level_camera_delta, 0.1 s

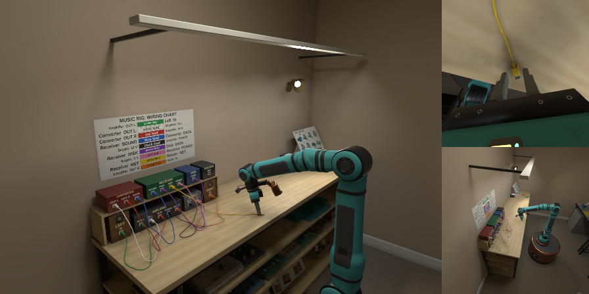R 197 700 1401, 26 97 -2, 6 0 100, 31. Camera 733, 0 24 97, 100 1 0

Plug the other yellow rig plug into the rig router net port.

R500514499500500500500
